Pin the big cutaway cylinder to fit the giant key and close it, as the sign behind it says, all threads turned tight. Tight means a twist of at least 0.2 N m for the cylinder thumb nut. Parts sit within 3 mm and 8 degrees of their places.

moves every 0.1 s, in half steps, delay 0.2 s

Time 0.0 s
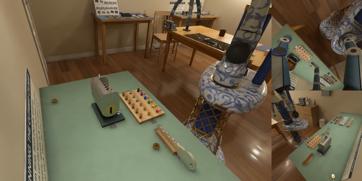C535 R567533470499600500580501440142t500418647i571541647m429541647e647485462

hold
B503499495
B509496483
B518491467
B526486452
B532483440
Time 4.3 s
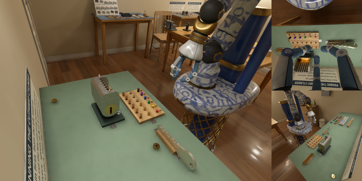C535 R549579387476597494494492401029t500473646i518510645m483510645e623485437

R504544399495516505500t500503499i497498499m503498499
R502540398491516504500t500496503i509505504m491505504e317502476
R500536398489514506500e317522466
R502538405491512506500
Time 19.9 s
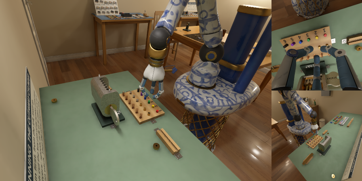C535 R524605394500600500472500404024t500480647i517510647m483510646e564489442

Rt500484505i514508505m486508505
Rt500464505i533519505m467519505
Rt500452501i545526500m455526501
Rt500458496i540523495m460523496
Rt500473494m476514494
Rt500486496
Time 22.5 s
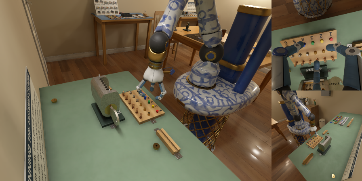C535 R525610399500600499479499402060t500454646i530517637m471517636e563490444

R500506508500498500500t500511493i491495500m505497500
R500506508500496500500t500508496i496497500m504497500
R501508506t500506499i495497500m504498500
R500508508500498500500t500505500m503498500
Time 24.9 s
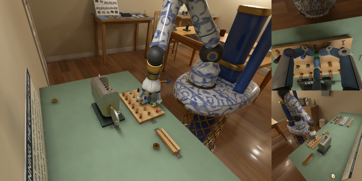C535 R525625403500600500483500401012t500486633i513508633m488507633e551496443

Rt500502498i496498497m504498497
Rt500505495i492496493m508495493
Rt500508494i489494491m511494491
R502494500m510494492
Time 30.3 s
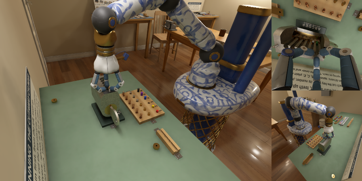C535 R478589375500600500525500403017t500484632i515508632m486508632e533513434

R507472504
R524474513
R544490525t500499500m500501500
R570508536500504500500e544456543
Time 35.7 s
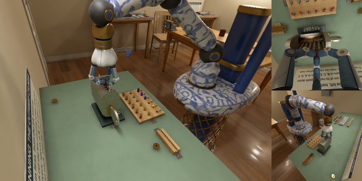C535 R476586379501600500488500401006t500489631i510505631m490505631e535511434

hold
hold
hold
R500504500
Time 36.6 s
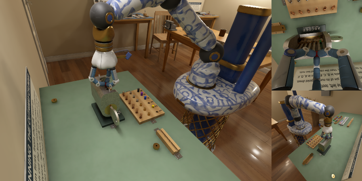C535 R476587379500600500487500401006t500489631i510505631m490505631e534511434

R500502500t500499500i501501500m499501500
R500502500t500498500i501501500m498501500
Rt500498500i502501500m498501500
Rt500497500i503502500m497501500
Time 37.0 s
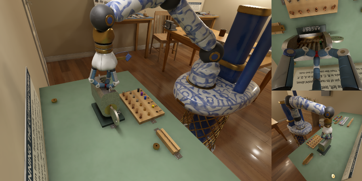C535 R476589379500600500488500401009t500487632i511506632m489506632e534511434

Rm498501500
Rt500498500m498501500
Rt500499501i501501501m499501501
Rt500499501
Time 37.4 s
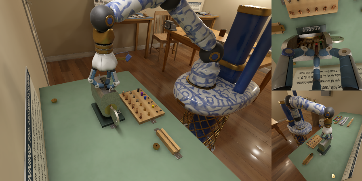C535 R476589379500600500488500401016t500484632i514508632m486507632e534511434

hold
Ri501500500
R502492500
R504478503
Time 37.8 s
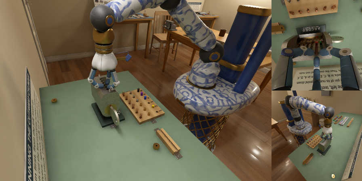C535 R476589379500600500488500401018t500483633i514509633m485508633e534511434

R515472509
R533482519
R555498533e537462538
R576514550e552454549
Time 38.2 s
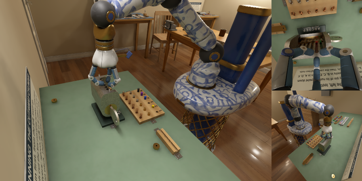C535 R477585380500600499488499401018t500483633i515509633m485508633e536509435

R583532563500498498500
R576548568
R567560572500496498500
R565564576
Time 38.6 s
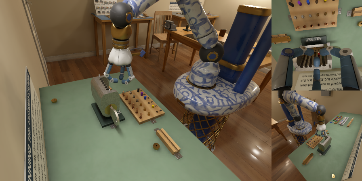C535 R491588389499600499488499401018t500483633i515509633m485508633e547500444

R563564576500496498500
R561566575
R556564570500496500500e521494527
R547560560e509500524
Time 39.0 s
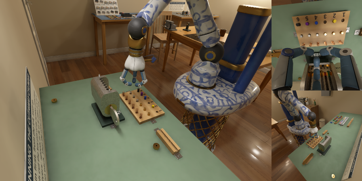C535 R507603407500600500491500400018t500483633i515509633m485508633e558494452

R534560543
R518560524502498498500
R507554507
R502542502
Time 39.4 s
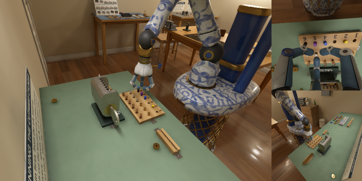C535 R515615417500600499492499400018t500483633i515509633m485508633e559494455

R500526500
R500512500
hold
hold
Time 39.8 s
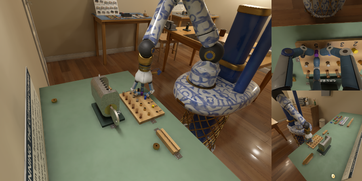C535 R516624418501600500493500400018t500483633i515509633m485508633e552498455

hold
Rt500505500i496498500m505498500
hold
Rt500505500i496498500m505497500
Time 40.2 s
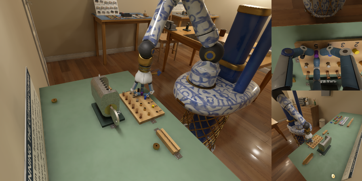C535 R516625418500600500493500400018t500483633i515509633m485508633e552498454

Rt500505500i496497500m505497500
Rt500500499i499499499m501499499
Rt500503497i495497496m505497495
Rt500506495i491495492m509495492
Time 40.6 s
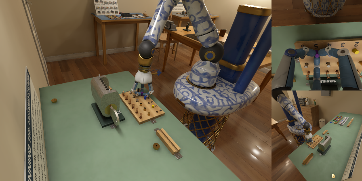C535 R516624418500600500493500400008t500488633i512506633m490506634e552498454

Rt500507495i489495492m510494492
R500492500i490495493
R500476500i491495494
R498458498
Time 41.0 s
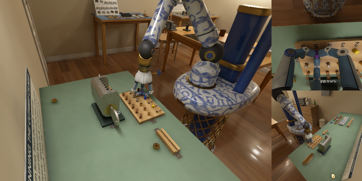C535 R516624418500600500493500400006t500489632i510506631m491506632e552498454

R493442493500502500500t500504498i494497497m506496496
R480434480500504500500t500504497i493497496
R461432462500504500500t500505496i492497495m507495494
R445432446498506500500t500506496i491496494m508494494e489504492
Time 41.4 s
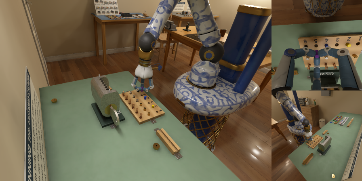C535 R515615417500600500492500400006t500489632i511505632m491506632e558495454

R440432441498508500500m509494493e478510489
R440430441500508500500e473512482
R441430439500508500500
R439432439500508500500
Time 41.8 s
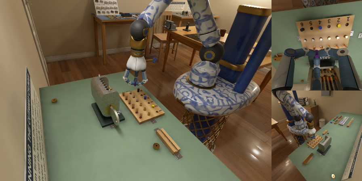C535 R504600407500600500488500401006t500489632i510505631m491506632e557494452

R437432439500508502500
R432442440500506502500
R424458440
R421478448500502500500
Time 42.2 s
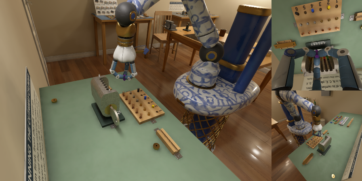C535 R491585394500600500482500402006t500489632i510505631m491506632e550497446

R433496458
R450508472500502502500
R471518484
R487518493
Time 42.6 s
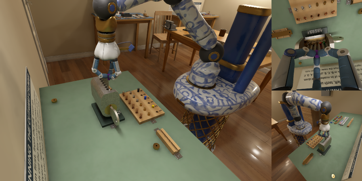C535 R476581384501600500481500402006t500489632i510506631m491506632e538507438

R498510500
hold
hold
hold
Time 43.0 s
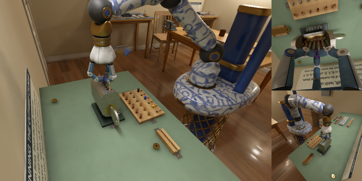C535 R474584383500600500481500402006t500489632i510506631m491505632e535510435

R500502498
R498506498
R498508500
R500508500
R500508500
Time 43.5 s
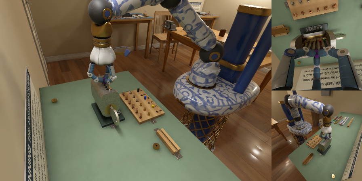C535 R474585382500600500481500402006t500489632i510506631m491506632e535510435

R500508500e495508505
R500508500
R500508502
R500506500t500504498i495497497m505496497
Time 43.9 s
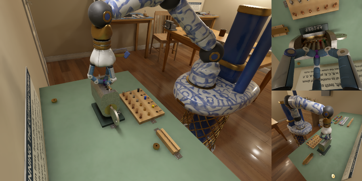C535 R474587383500600500480500402006t500489632i510506631m491506632e534511436

R500506500t500501500i499500500m501500500
Rt500499500i501500500m499500500
R500504500t500498500i501501500m499501500
Rt500498499i501501499m498501499
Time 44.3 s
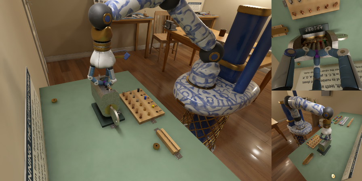C535 R474588383500600500481500402008t500488632i511506632m491506633e534512436

Rt500497499i502501499m498501499
Ri503502499m497501499
Rt500498500i502501500m497502500
Rt500498501i501501501
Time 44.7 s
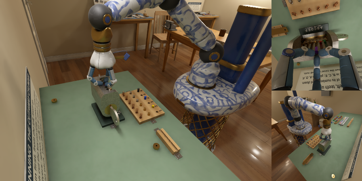C535 R474589383500600500481500402013t500485631i513507631m488507632e534512436

Rm498501501
hold
Ri500501501
hold
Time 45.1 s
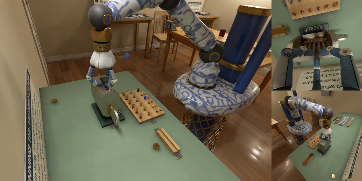C535 R474589383500600500481500402018t500483632i515509633m485509632e534512436

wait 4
R502486502
R507474504
R520474510
R537486519
R559502532
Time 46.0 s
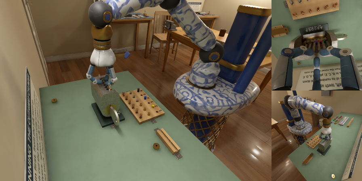C535 R475585383500600500481500402018t500483632i515509633m485509632e536509437

R580516540500502500500
R589532536500506500500
R589544524500510498500e549464520
R589554515500512498500e540472512
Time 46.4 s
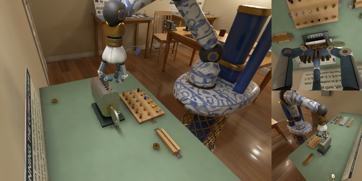C535 R486586389499600500480499402018t500483632i515509633m485509632e544502442

R589560513500514498500
R586560511500514498500
R584560508500514498500
R584560508500514498500
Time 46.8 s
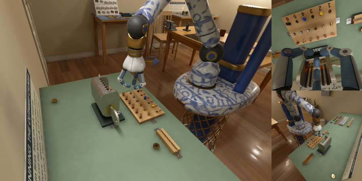C535 R505597393499600500472500404018t500483632i515509633m485509632e554495444

R582560508500514498500
R568556507500512500500
R548554505500508500500
R526552503
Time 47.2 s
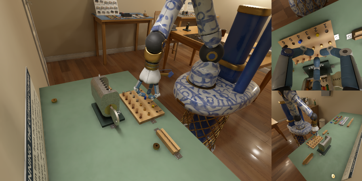C535 R522610394500600500462500408018t500483632i515509633m485509632e559492441

R510554500498502498500
R502544500
R500530500
R500514500
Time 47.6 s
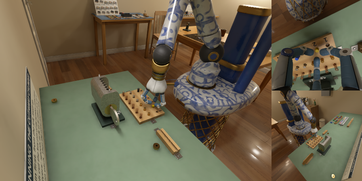C535 R529622395500600500458500409018t500483632i515509633m485509632e555494437

R500504500
hold
hold
hold
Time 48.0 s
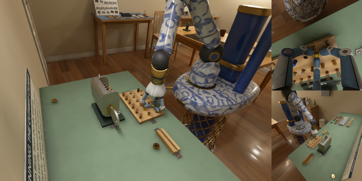C535 R529626395500600500458500409018t500483632i515509633m485509632e551496436

hold
hold
R498498500
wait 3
Rt500505500i496497499m504498500
hold
Rt500505500i496497500m504498500
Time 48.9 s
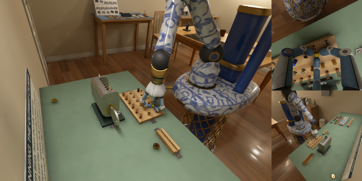C535 R529626395500600500458500409018t500483632i515509633m485509632e551496436

Rt500504500i496498500m504497500
Rt500499500i498499500m502499500
Rt500502498i497498497m504498497
Rt500505496i493496494m507496494
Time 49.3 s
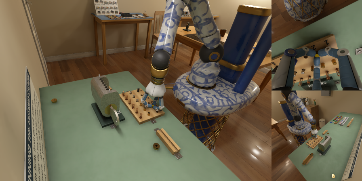C535 R529626395500600500458500409008t500488633i511506633m489506633e551496436

Rt500508495i490494492m510494492
R500490500i491495493
R502474500t500506496
R496456501
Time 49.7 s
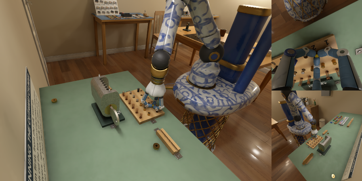C535 R529626395500600500458500409006t500489631i510506631m490505632e551496436

R485442501500498500500e534480525
R464434499500496500500e525486527
R437432498500494500500e509496524
R419432496500492500500e494506521
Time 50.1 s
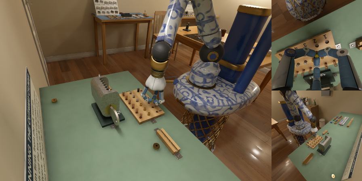C535 R527616395500600500459500409006t500489631i510506631m490505632e557492439

R411432497500492500500e482512519
R409432498500492500500
R409432496500490500500
R409432496502490500500
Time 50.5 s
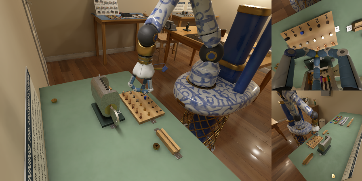C535 R510601395500600500464500407006t500489631i510506631m490505632e557493444

R409434496502492500500
R404442489500492502500
R403460477500494502500
R409478468
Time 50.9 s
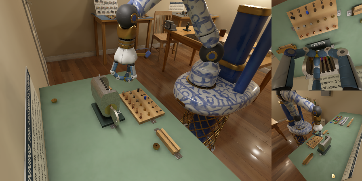C535 R492587394500600500470500405006t500489631i510506631m490505632e551497445

R425496465
R447508471e454546473
R472518484
R489518494
